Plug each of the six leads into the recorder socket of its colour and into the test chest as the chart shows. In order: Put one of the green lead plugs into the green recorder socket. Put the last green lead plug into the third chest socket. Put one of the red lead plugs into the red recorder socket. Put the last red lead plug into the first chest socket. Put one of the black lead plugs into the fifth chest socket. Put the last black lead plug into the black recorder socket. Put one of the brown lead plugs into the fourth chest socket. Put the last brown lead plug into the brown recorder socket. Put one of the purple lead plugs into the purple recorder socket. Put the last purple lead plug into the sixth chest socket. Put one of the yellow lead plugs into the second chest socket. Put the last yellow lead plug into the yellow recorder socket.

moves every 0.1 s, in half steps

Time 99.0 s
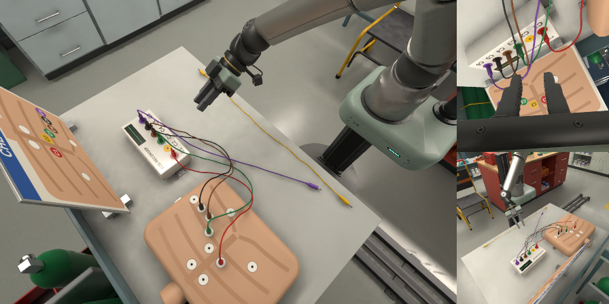C564 R486643352438565456529466410026e580545343

R603526443461494443500e508486518
R603526443463494435500e497498510
R603526443472494427500e492508498
R605526444483492421500e486516485
R603532448493492418500
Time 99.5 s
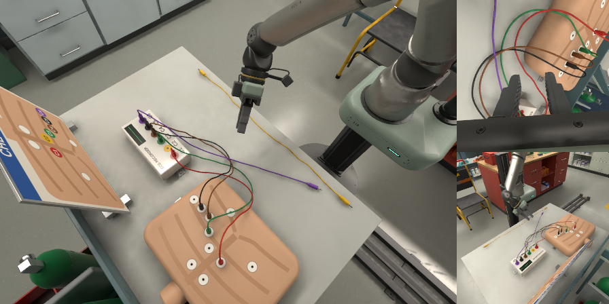C564 R515650337485573434498433426029e580544344

R599540450503494417500
R597550451515496421500
R596558453525496427500
R594562456532496435500
R590562459536498445500
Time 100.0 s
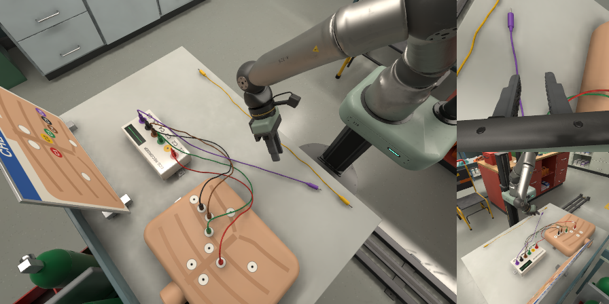C564 R542664323541574446460462417029e575555330

R580554465534500457500
R567546471529500468500e524568401
R551534478526498478500e542596372
R534522480520498486500e551592386
R518512492511498493500e533564434
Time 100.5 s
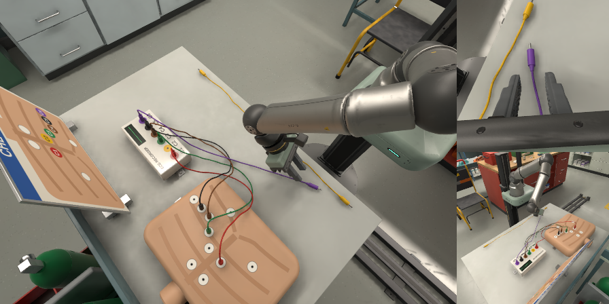C564 R559675316562571466454498411029e583575302

Re512528475
hold
hold
hold
R508506493500500500497
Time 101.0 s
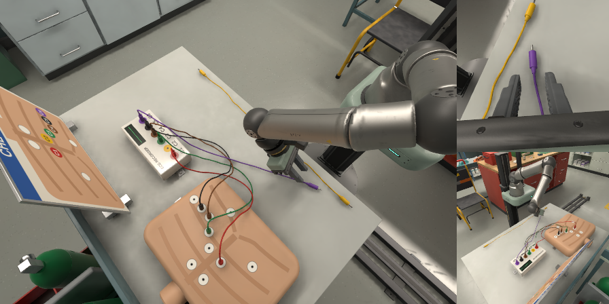C564 R559676315563571468455500411028e584579299

R520512488
R532520484500498500495
R539526480500498500494
R535526483
R525524489
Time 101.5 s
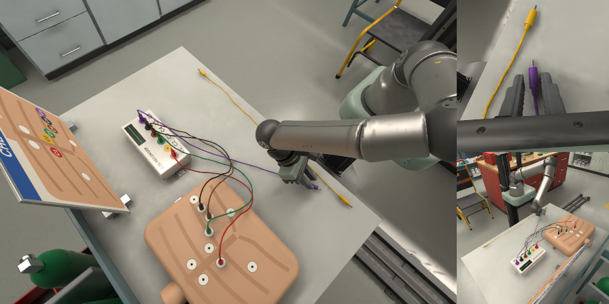C564 R568682311563571469455500410020e589580296

R513518493
R506512497
hold
hold
R500500500500500500480
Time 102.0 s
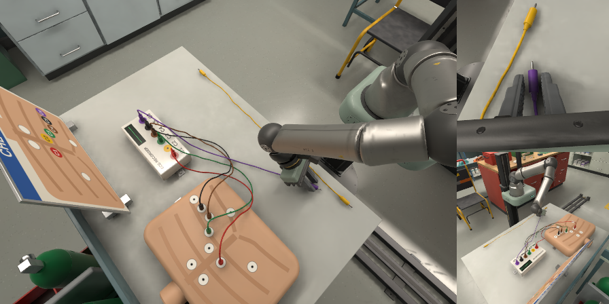C564 R570684310563571469455500410020e589581295

hold
hold
hold
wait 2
R498492499496500502500
R496480500493500505500
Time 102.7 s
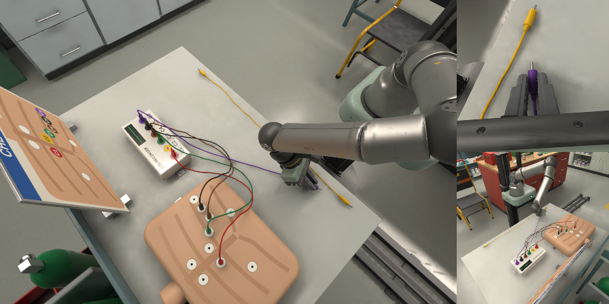C564 R569683310562571467455498410011e589580295

R484464500485500510500
R468450496476500518500
R444442494467498530500e496448535
R422436492462498538500e493448542
R411434491463498546500e494446547
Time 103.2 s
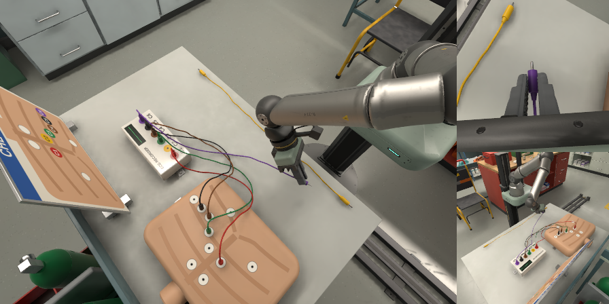C564 R554668309544573448462462416011e589568304

R407434489467498550500e502448545
R406436488474498554500e510454535
R403442489479498557500e514462528
R401450488487498559500e514472520
R398456489493498561500e516482509
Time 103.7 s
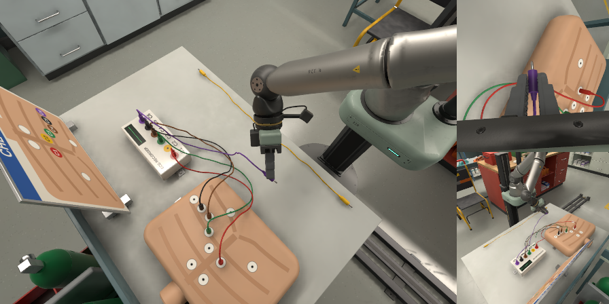C564 R527651306505574433495434425011e591556313

R398462486500496562500e517490498
R399464484507496561500e519498490
R400466482516498562500e523506479
R401470481522498558500e525516468
R402480479529498555500e519530458
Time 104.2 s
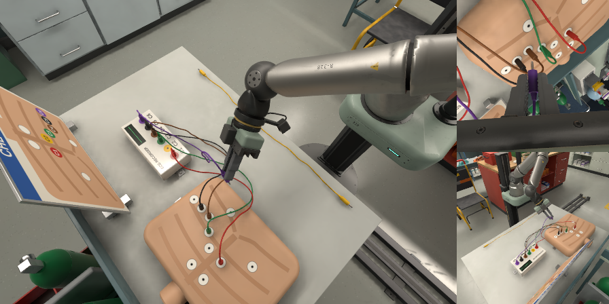C564 R499642301465574442533452419011e596557309

R402494479535500552500e512546450
R416516478539500545500e510564441
R433540480540498539500
R459556486533498530500
R484564491524500518500
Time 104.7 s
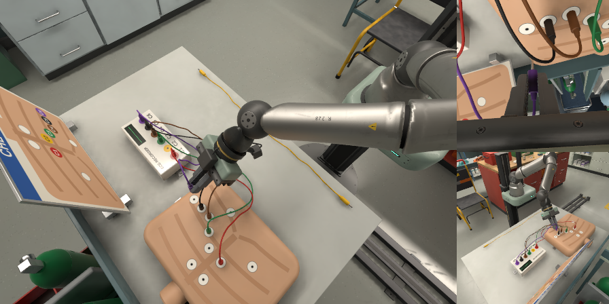C564 R481650296439571465545495411011e598573295

R498562495515500511500e507554467
R501550498e501542478
R503532499
R500518500
hold
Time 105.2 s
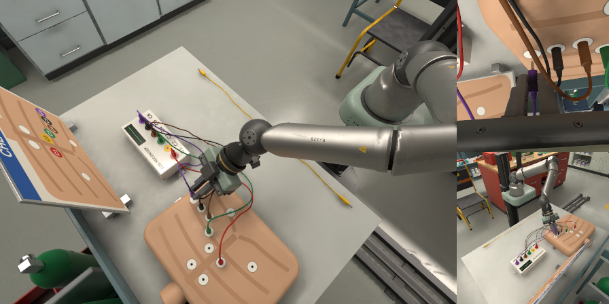C564 R481659296437571469545500411011e598582290

hold
hold
R501500498
R501502498
R500506500503500502500
R500512500
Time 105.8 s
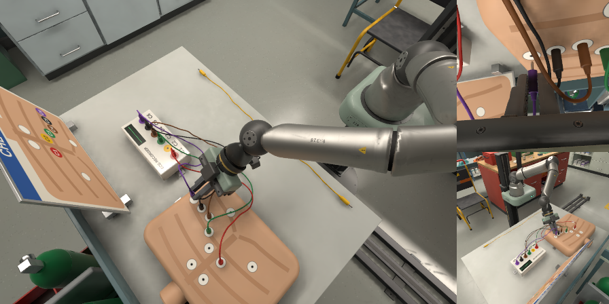C564 R481660296436571469545501411011e598583290

R501514498503502502500
R498514499
R499516497500500500500
R500520500
R502526501e494520494
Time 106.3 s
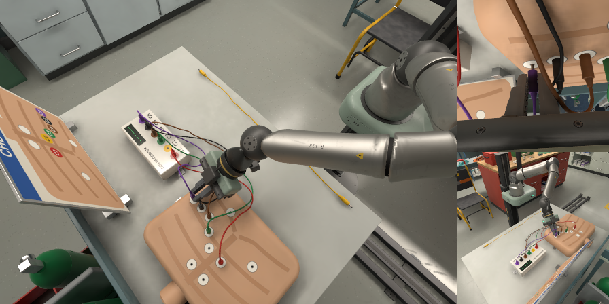C564 R481663296435570470544502410011e598585289

R502528501502500497500e495522493
R502528501e493518496
R502530501
hold
R502526501
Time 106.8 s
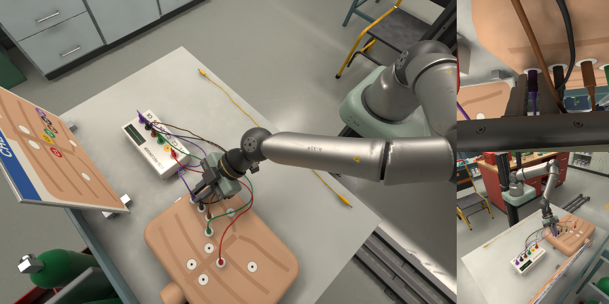C564 R481665296435569469544502410011e597588288

R500514500505500496500
R500502500504500498500
R500500500
hold
hold
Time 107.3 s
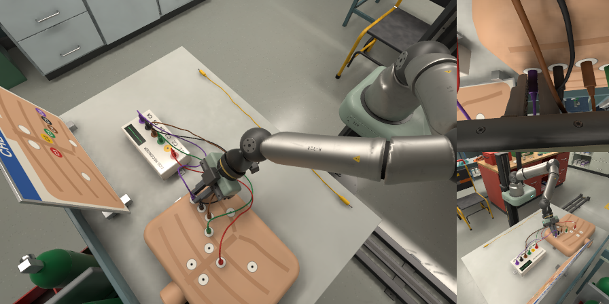C564 R481665296435570470544502410011e597587288

R502500501500500500510
R502500501500500500507
hold
hold
hold
hold
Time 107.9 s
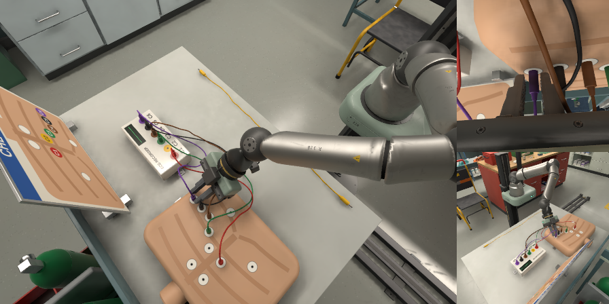C564 R481665296435570470544502410018e597587288

R504490500
R511480504498500499500
R523464508491502495500e515464511
R534450512484502491504e516444521
R554446514471506482500e514422536
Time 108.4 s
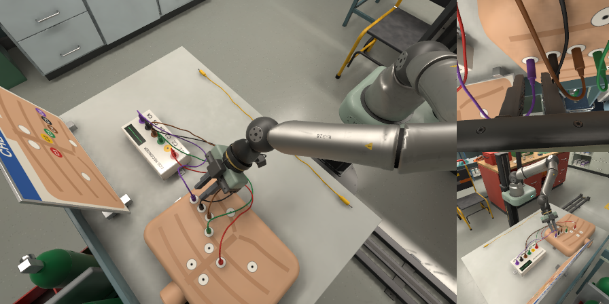C564 R486658298438570466543495410022e600578291

R573452514461508471504e513410551
R588464511456510464500e512410560
R589476509458510460500e507416564
R557488505474506474500e495428566
Re482440568
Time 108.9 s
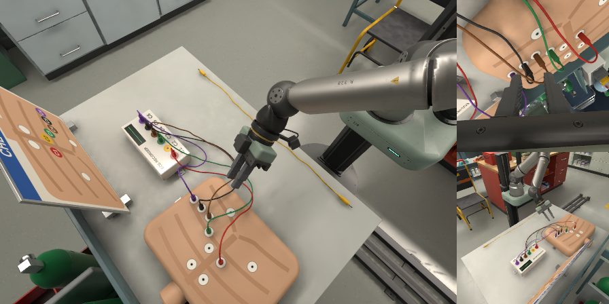C564 R506649301454571446528454416026e603555307

R502500501e479450569
Re479456566
Re480462564
Re479468562
Re480474560
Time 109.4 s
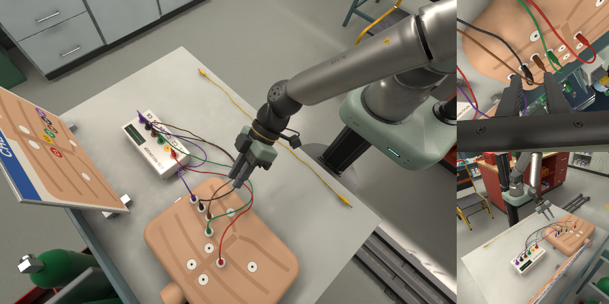C564 R506649301455571446528453416026e597544325

R500500500e480478555
Re481482554
Re483486550
Re482488547
Re483490546
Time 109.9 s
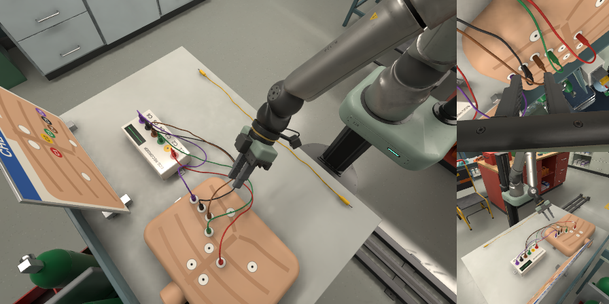C564 R506649301455571446528453416026e592539340

Re484492544
Re484494541
Re484496541
Re484498541
Re485498540
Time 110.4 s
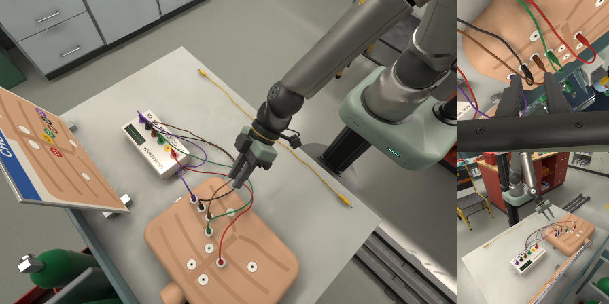C564 R506649301455571446528453416026e588537351

Re485500540
Re485502540
R500500500e484502537
Re484504537
Re484506537
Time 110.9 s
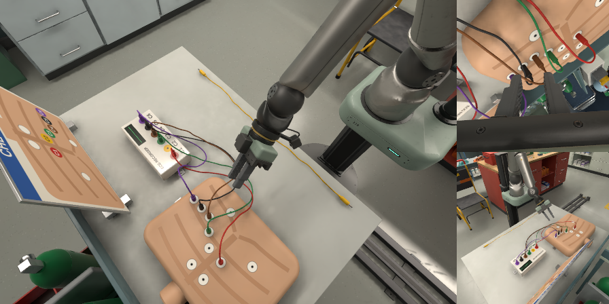C564 R506649301455571446528453416026e583538362

Re484506537
Re485506535
Re487508532
Re488508530
Re487508527
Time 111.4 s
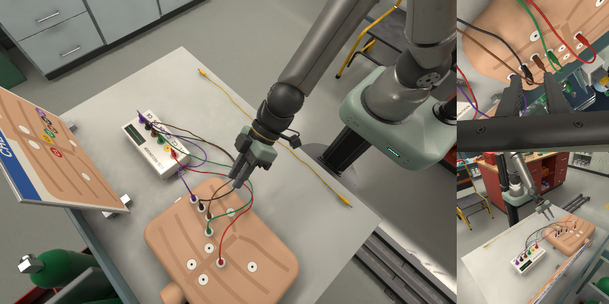C564 R506649301455571446528453416026e579540371

hold
R504502500499500497503e491508525
R534504501489504482500e484516565
R567508508476508466500e479528606
R586514510473510455500
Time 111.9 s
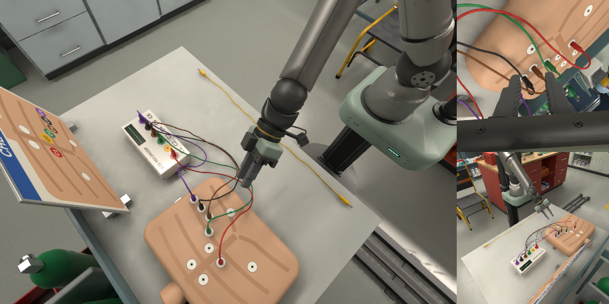C564 R514650301463571441518443420029e576543386

R596520508475510447500
R601524509478512442500
R601526509482512439500e467594612
R603530505488512436500e469592591
R603530508495512435500e476576562
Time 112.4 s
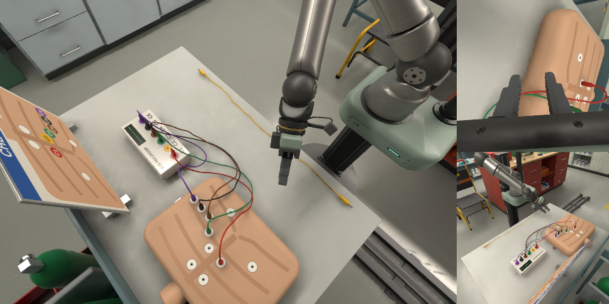C564 R541656304494571430473432432029e568564416

R603534508503510437500e479558534
R599538508509510439500e474540509
R597544507517512438500e470530488
R595548507523512439500e467522472
R589548509524510445500
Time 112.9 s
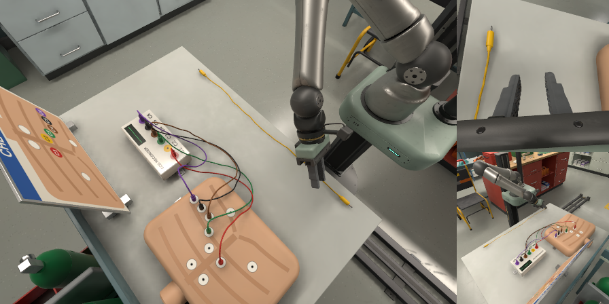C564 R569667306530572437433468433029e561575418

R580544509527510453500
R563534506523508467500
R539522504514504480500
R520510502506500490500
R506504501
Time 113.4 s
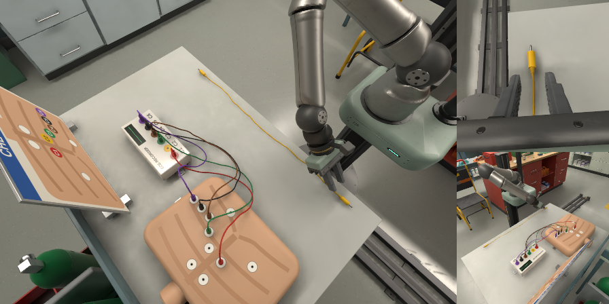C564 R584675307547570446425500434029e554577409

hold
hold
hold
R507506492500500500497
R514512483
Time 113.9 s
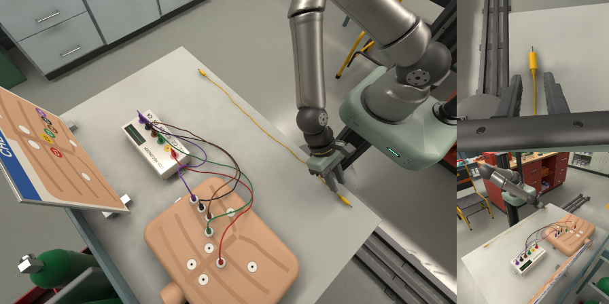C564 R585676306547570447425500434026e554578408

R523520472500500500495
R530526467499500502494
R526526471
R515522481
R508518491
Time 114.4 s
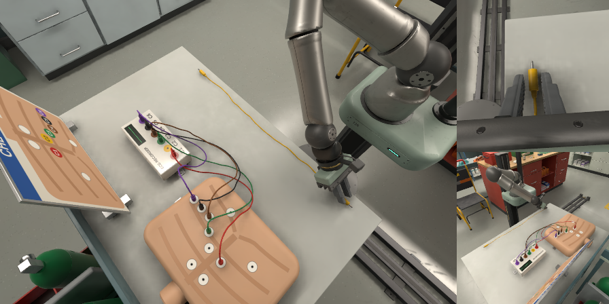C564 R591683299547570446425500434020e548580396

R505512496
hold
hold
R498500499500500500480
hold
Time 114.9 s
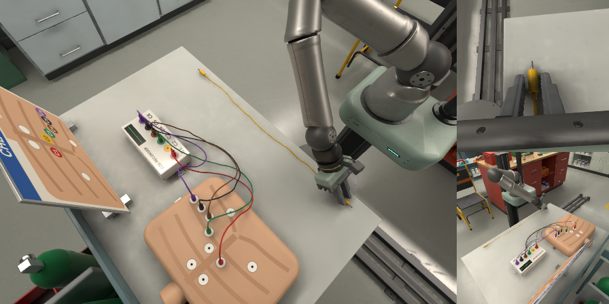C564 R591684299547570446425500434011e547581395

R500500500
hold
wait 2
R500492500499500502500
R496480500496500507500
R481462494488496516500
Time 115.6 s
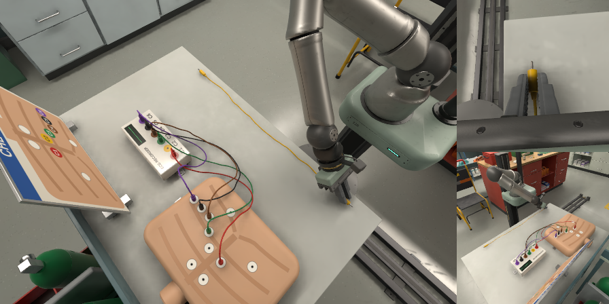C564 R591682299545571445425497434011e548579395

R462448490483494527500
R435442481477492537500
R412438473475490548500
R399434471476488555500
R399434471481488558500
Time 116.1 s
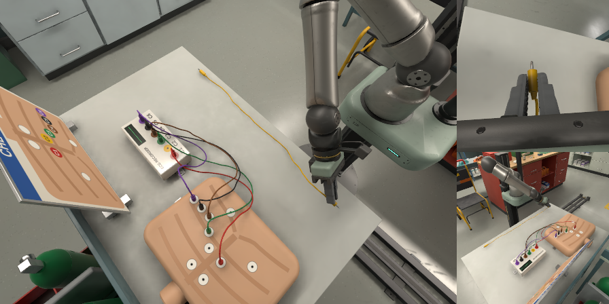C564 R571665293522572434441456432011e558567403

R393438469487488559500
R394444468493488561500
R392452467500488562500
R392460464506488563500
R390466463512490560500
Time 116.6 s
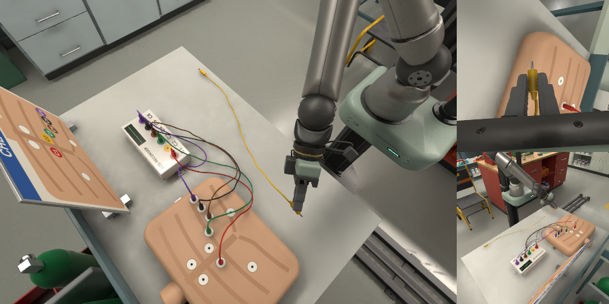C564 R541651284488572431485430430011e569550390

R392466464516490557500
R400468466522490551500
R409472469523492545500
R416476471525492542500
R416482471528492539500
